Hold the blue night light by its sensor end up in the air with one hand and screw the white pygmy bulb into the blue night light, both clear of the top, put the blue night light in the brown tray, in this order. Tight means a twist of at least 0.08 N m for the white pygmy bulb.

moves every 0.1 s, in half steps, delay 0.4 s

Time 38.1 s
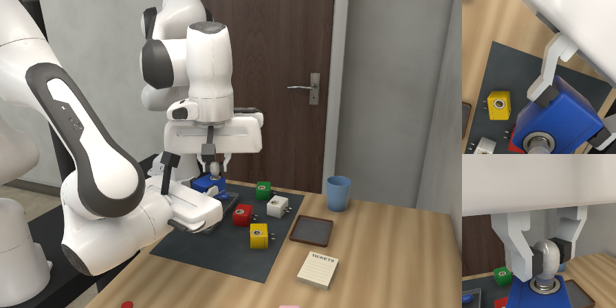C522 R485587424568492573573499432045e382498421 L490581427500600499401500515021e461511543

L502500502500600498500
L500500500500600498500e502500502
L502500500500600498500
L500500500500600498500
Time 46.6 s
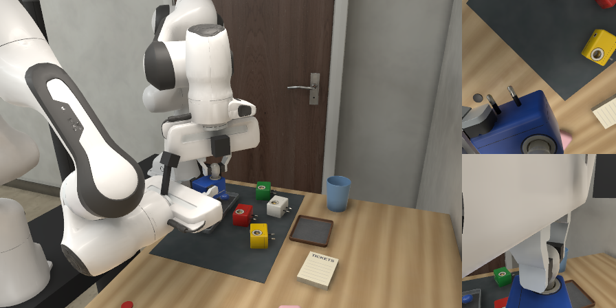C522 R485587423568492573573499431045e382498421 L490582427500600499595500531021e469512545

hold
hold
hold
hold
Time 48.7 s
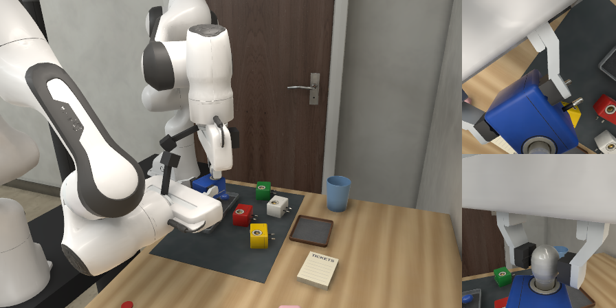C522 R485587424568492573573499432045e382498421 L490582427500600499467500595029e464512543

L500500500500400502500
L500500500498400502500
L500500502500400500500e484498498
L498500500500400500500
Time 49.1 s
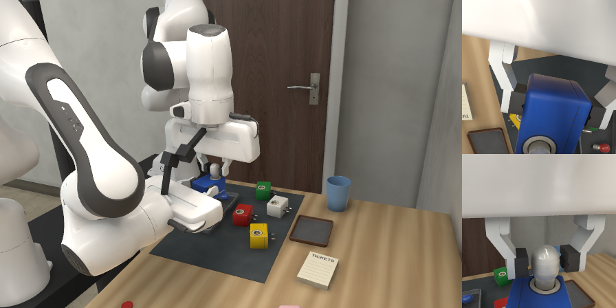C522 R485587423568492573573499432045e382498421 L490582427500600499410500544029e462512543

L498500498500400500500
L502500502500400500500
L500500500500402502500
L498502500500402502500
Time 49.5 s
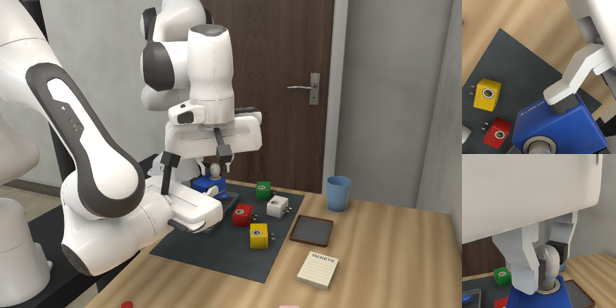C522 R485587424568492573573499432045e382498421 L490582427500600499406499466029e460511543

L502502500500400502500
L500500500500400500500
L500500500500400500500
L498500500500408502500
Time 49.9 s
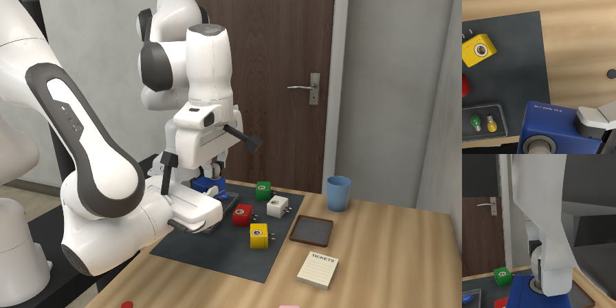C522 R485587423568492573573499432045e382498421 L490582427500600498458499409029e457511542

L500500500500444502500
L502500502500482500500
hold
L500498500500502500483
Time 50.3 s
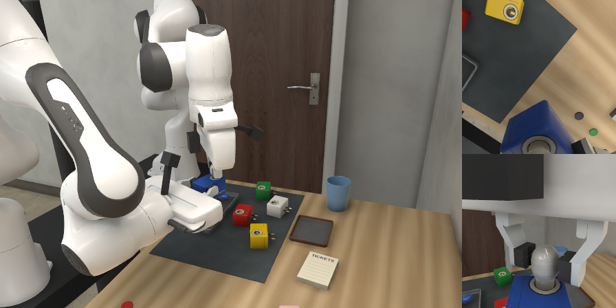C522 R485587424568492573573499432045e382498421 L490582427501600499535498406029e455511542

L500500498500502500500
L500500500
hold
L500500500500508500500
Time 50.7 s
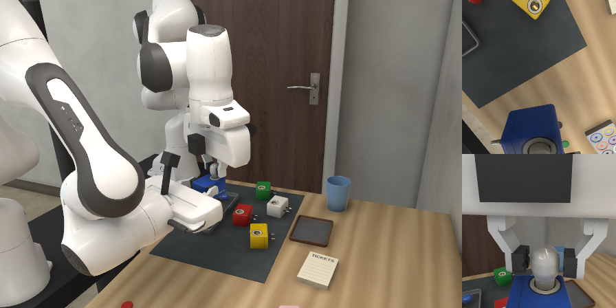C522 R485587423568492573573499432045e382498421 L490582427500600499558499419029e455511542

L500502500500546500500
L500502500500584498500
L500500500500598498500
L500500500500600498500
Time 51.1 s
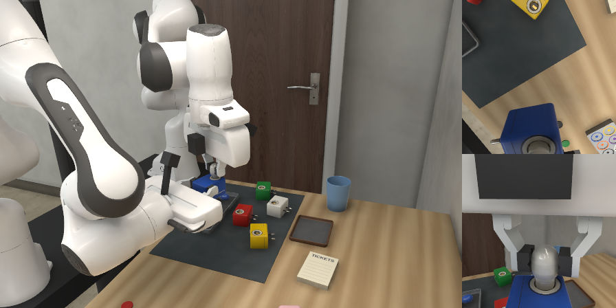C522 R485587424568492573573499432045e382498421 L490582427500600499558499418021e455511542

L500502500500602500500
L500502500500602500500
L500502500500600498500e502500500
L498500502500600498500
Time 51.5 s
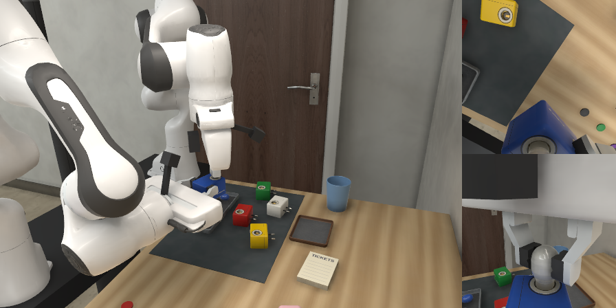C522 R485587424568492573573499432045e382498421 L490582427500600499507499400021e457511542

L498500500500602498500
L500502500500602498500
L500502500500602498500
L500502502500600498500
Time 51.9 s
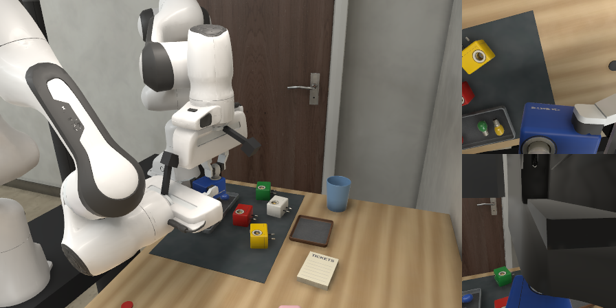C522 R485587424568492573573499432045e382498421 L490582427500600499433499426021e458511542

L500502502500600498500
L500500500500602498500
L500500500500602498500
L500502500500600498500
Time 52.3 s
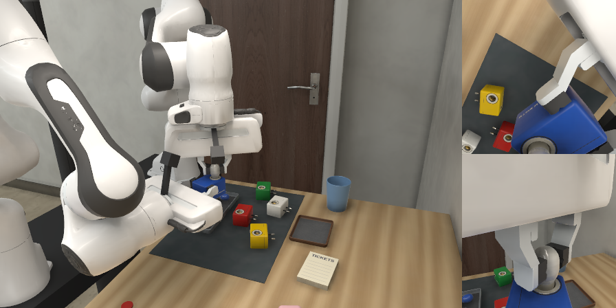C522 R485587424568492573573499432045e382498421 L490582427500600499400500498021e460511543

L502502502500600498500
L502502502500602498500
L502500502500600500500
L500500500500600500500
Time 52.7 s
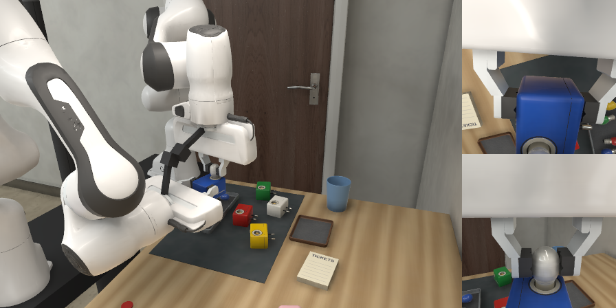C522 R485587424568492573573499432045e382498421 L490582427500600499429501570021e463512543

L500502500500602498500
L500502500500598498500
L500502500500584500500e502500502
L502502502500568500500
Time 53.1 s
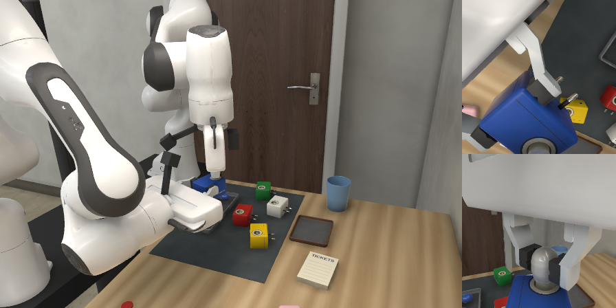C522 R485587424568492573573499432045e382498421 L490582427500600499501501600021e465512544

L500500500500550500500
L502500500500536500500
L502502500502526500500
L500502500502518500500
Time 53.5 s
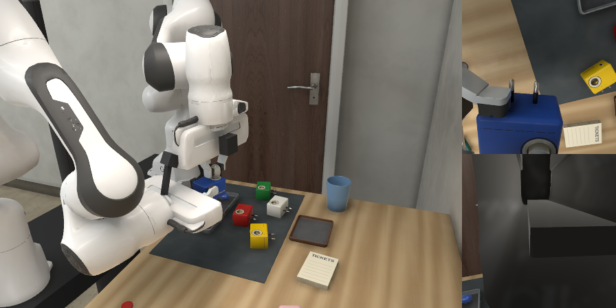C522 R485587423569492572572500431045e382498421 L490582427500600499568501574022e467512544

L500500500500510500500
hold
hold
hold
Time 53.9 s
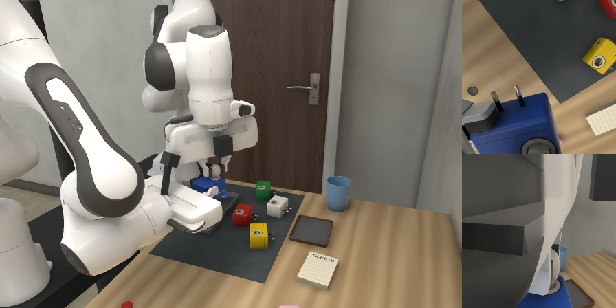C522 R485587423569492572572500431045e382498421 L490582427500600499587500550021e468512545

R500500500500498500521
hold
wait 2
L500500500500502500500
L500500500
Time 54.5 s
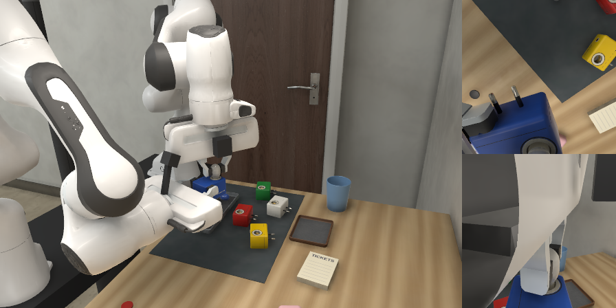C522 R485587423569493572572499431045e382498421 L490582427500600499588500547021e468512545

R498500498 L500500502
R495500494 L505500506
R491500489 L511500511
R479502478 L527502523
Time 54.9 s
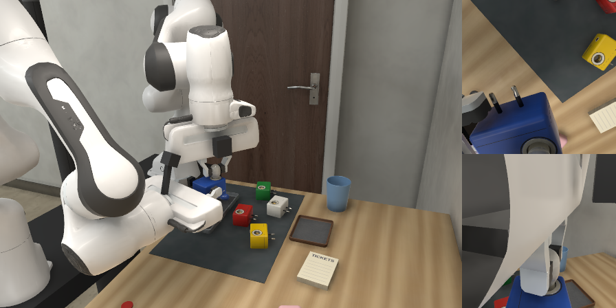C522 R485587424568492573573499431066e382498421 L490582427500600499589500546021e468512545

R470502469 L544504535
R466500466 L564508545500498500500
R466500466 L576514552500496500500
R475500473 L586520550500494500500
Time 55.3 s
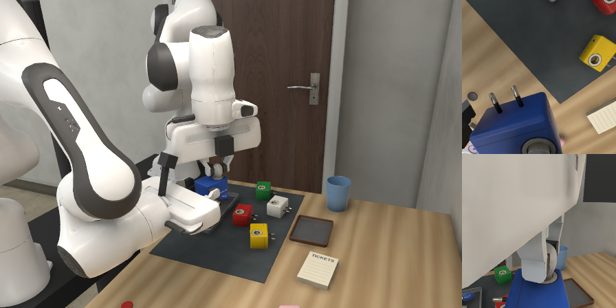C522 R483587422568492573573499432066e382498421 L492583429500600499589500545021e468512545

R486500483 L592524550
R493500493 L596530547502496500500
L596534545502494500500
L591540542
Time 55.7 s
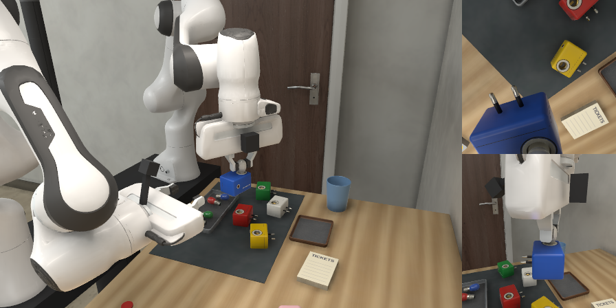C522 R476587414569492572573499431066e379497420 L506585439501600499588500547021e470508551

L591546542500496500500
L587554538500494500500
L581560535
L568566530500496498500
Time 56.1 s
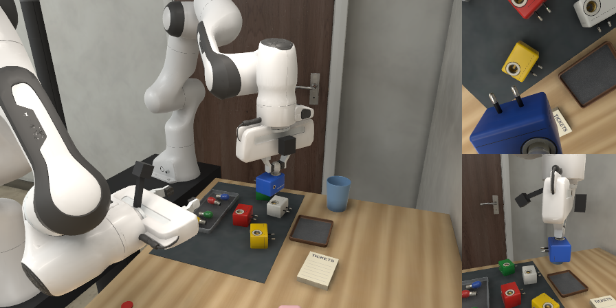C522 R474587413568492573573499431066e378497419 L528592450500600500587500550021e475509554

L555568524500496498500
L536560514500496500500
L521546510e513518486
L510524503
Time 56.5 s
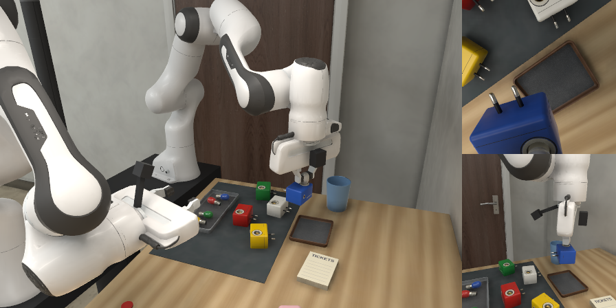C522 R474587413568492573573499432066e378497419 L546605458500600500585500553021e483514553

L504510500
hold
hold
hold
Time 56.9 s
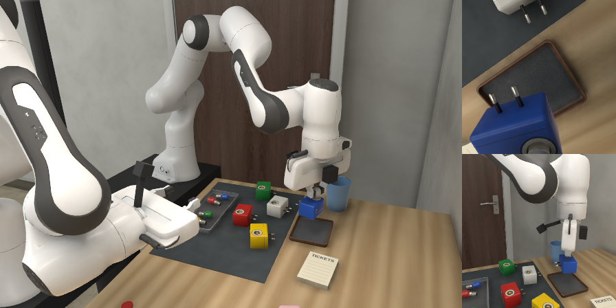C522 R474587413568492573573499432066e378497419 L554617461500600501584500555021e489519551

L502510502
L504520502
L506538501500498500500
L508546499
L506546499500498500500
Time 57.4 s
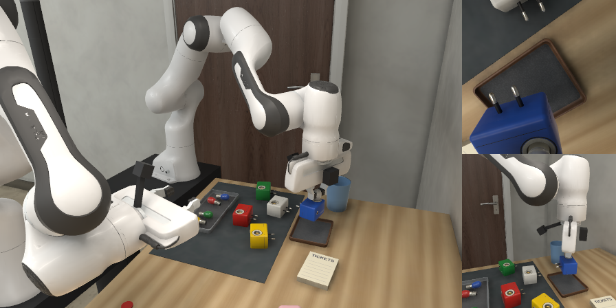C522 R474587413568492573573499432066e378497419 L554617461500600500584500555021e489519550

L504536500
L500524500
L498516500
L500508500
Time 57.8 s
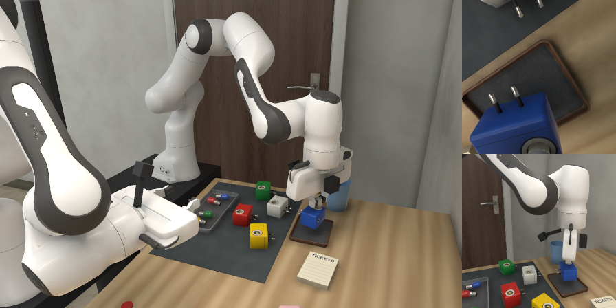C522 R474587413568492573573499432066e378497419 L555625461500600501583500555021e492523548

L500504500
hold
hold
L500500500
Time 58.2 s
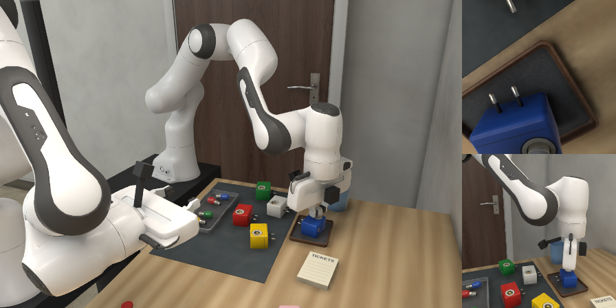C522 R474587413568492573573499432066e378497419 L555631461500600500583500556021e493525547

hold
hold
hold
L500500500500500500535
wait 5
L500496500
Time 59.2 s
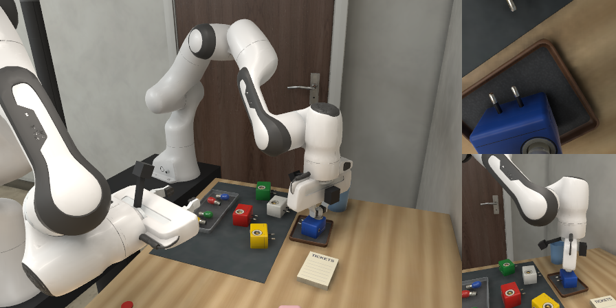C522 R474587413568492573573499432066e378497419 L556631461500600500583500556029e493525547

L498486502
L496468502
L494442505
L489422507
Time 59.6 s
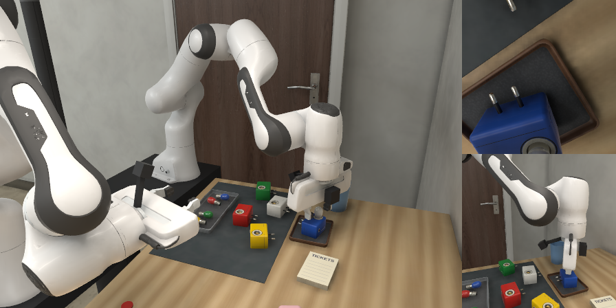C522 R474587413568492573573499432066e378497419 L556631461500600500583500556056e493525547

L477412511
L471420513
L474438515
L479460512
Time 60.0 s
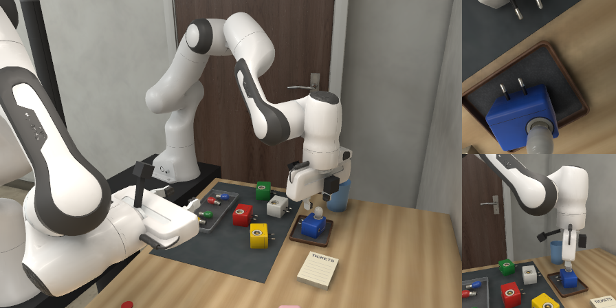C522 R474587413568492573573499432066e378497419 L555621462501600500583499556056e491522549

L487480508
hold
L500500500
hold
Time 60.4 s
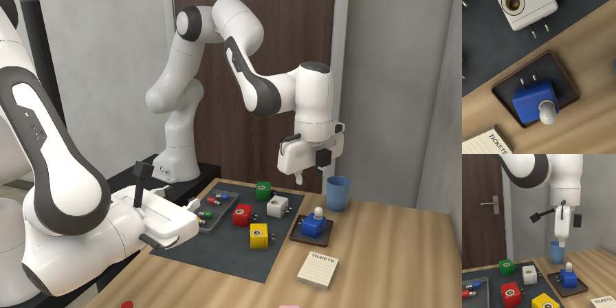C522 R474587413568492573573499432066e378497419 L549605465501600500583499556056e484513555

hold
hold
hold
hold
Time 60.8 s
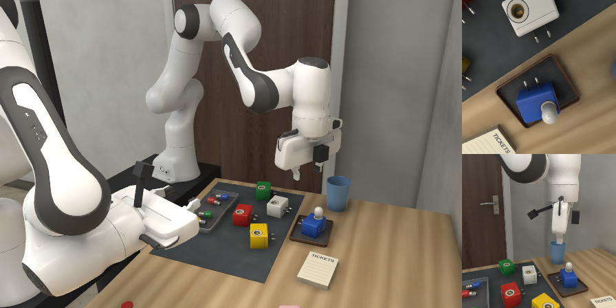C522 R474587413568492573573499432066e378497419 L548604465500600500583500556056e482511557

hold
hold
hold
hold
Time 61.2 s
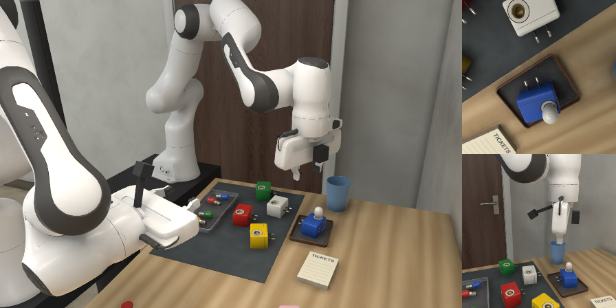C522 R474587413568492573573499432066e378497419 L548604465500600500583500556056e482511557

hold
hold
hold
hold
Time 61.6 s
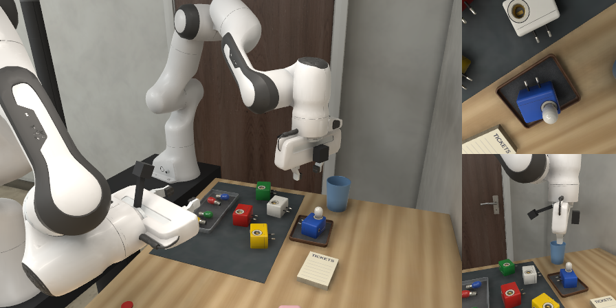C522 R474587413568492573573499432066e378497419 L548604465500600500583500556056e482511557

done
